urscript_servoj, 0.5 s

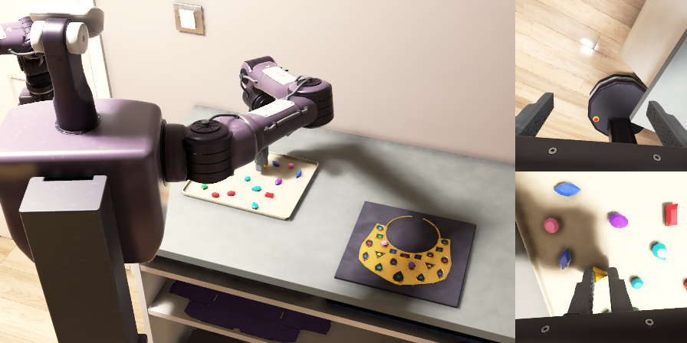R joints 80 47 -96 74 -75 -3 53, 542 -318 32, 0 0 -100, -90 44 0, 16. L joints 123 39 -124 106 -72 21 153, 477 194 200, 0 0 -100, 0 -100 0, 110. Torso joints 783. Base. Camera -1090 -348 1320, 78 2 -63, 0 -100 -3
servoj([1.3958, 0.8202, -1.6820, 1.2923, -1.3060, -0.0563, 0.9304]) # right
rq_move(218) # right
servoj([2.1473, 0.6801, -2.1598, 1.8539, -1.2524, 0.3622, 2.6721]) # left
rq_move(0) # left
set_torso([0.783])
set_base([0.000, 0.000, 0.0000])

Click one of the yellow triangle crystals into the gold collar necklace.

servoj([1.4174, 1.0485, -1.6523, 1.5301, -1.3504, -0.0748, 0.9174]) # right
rq_move(254) # right
servoj([2.1479, 0.6805, -2.1594, 1.8555, -1.2526, 0.3619, 2.6731]) # left
set_base([0.000, 0.000, 0.0001])
